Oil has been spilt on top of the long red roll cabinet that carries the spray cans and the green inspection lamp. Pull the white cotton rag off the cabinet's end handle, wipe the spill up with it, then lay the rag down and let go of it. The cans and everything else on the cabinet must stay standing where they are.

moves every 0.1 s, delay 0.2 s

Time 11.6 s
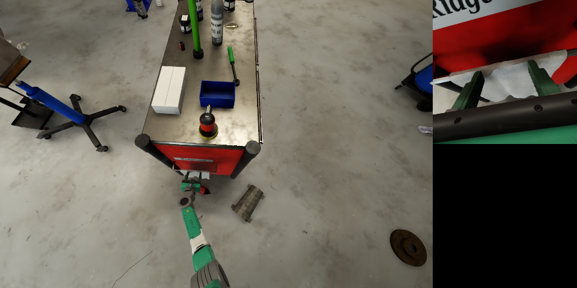C568 R468732296507557582600500492070e497641193

R501504504
R500499501
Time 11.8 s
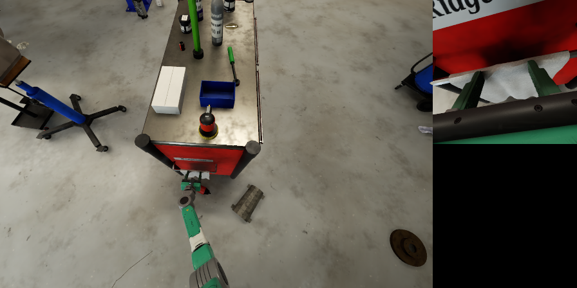C568 R467733297507557582600500492070e496641194

hold
hold
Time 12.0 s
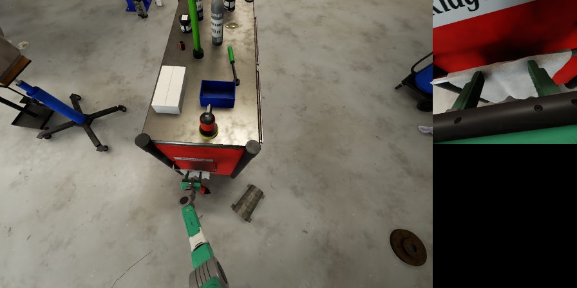C568 R468733297507557582600500492070e496640195

hold
hold
